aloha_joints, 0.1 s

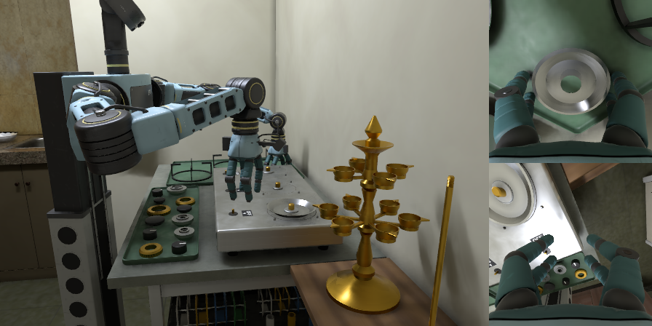R joints 70 65 -62 115 -93 103 -26, 428 -273 1034, -1 0 -100, -28 -96 0, 46, tips 19 -31 131, 19 31 131, -19 30 131, -19 -30 131. L joints 85 55 -106 65 -84 70 58, 537 427 877, 0 0 -100, 66 75 0, 112, tips 19 67 131, 19 -67 131, -19 -66 131, -19 66 131. Torso joints 736. Base. Camera 462 -1058 1302, -4 97 -25, 100 4 -2
[1.477, 0.966, -1.852, 1.139, -1.465, 1.220, 1.018, 1.00, 0.019, 0.067, 0.131, 0.019, -0.067, 0.131, -0.019, -0.066, 0.131, -0.019, 0.066, 0.131, 1.227, 1.131, -1.077, 2.005, -1.622, 1.799, -0.450, 0.41, 0.019, -0.031, 0.131, 0.019, 0.031, 0.131, -0.019, 0.030, 0.131, -0.019, -0.030, 0.131, 0.736, 0.000, 0.000, 0.000]

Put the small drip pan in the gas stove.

[1.475, 0.965, -1.852, 1.137, -1.465, 1.218, 1.016, 1.00, 0.019, 0.063, 0.131, 0.019, -0.063, 0.131, -0.019, -0.063, 0.131, -0.019, 0.062, 0.131, 1.227, 1.130, -1.077, 2.004, -1.622, 1.799, -0.450, 0.41, 0.019, -0.030, 0.131, 0.019, 0.031, 0.131, -0.019, 0.031, 0.132, -0.019, -0.031, 0.132, 0.736, 0.000, 0.000, 0.000]
